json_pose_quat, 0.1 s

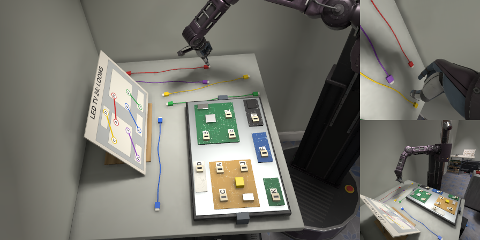R 94 -606 119, -9 46 -88, -78 -59 -23, 19, tips 13 18 104, 13 61 105, 5 37 62, -8 34 56, -18 33 50. Base. Camera 1019 -71 1040, -50 -38 -78, -55 83 -6
{"arm": {"position": [0.094, -0.606, 0.119], "rotation": [0.196, -0.880, 0.409, 0.143], "gripper": 0.019, "thumb": [0.013, 0.018, 0.104], "index": [0.013, 0.061, 0.105], "middle": [0.005, 0.037, 0.062], "ring": [-0.008, 0.034, 0.056], "little": [-0.018, 0.033, 0.050]}, "base": [0.000, 0.000, 0.000]}

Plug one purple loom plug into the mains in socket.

{"arm": {"position": [0.067, -0.613, 0.117], "rotation": [0.174, -0.864, 0.450, 0.147], "thumb": [0.013, 0.017, 0.104], "index": [0.012, 0.061, 0.105]}}
